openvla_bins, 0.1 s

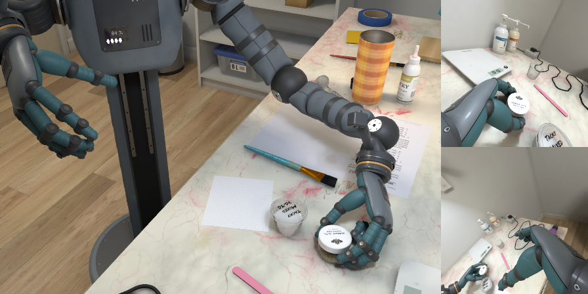R -157 -52 588, 87 39 30, -5 68 -73, 96, tips 15 -12 123, 21 106 124, 4 106 125, -13 107 122, -28 104 102. L 187 160 750, -71 70 8, -44 -52 73, 46, tips 15 -16 125, 24 -76 126, 6 -77 126, -10 -40 66, -21 -39 60. Camera 594, -2 -81 -59

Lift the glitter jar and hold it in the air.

128 128 128 128 128 128 255 128 128 128 128 128 128 128 128 128 128 128 128 128 128 128 128 128 128 128 128 128 74 130 112 123 127 136 126 128 136 125 128 128 126 128 128 126
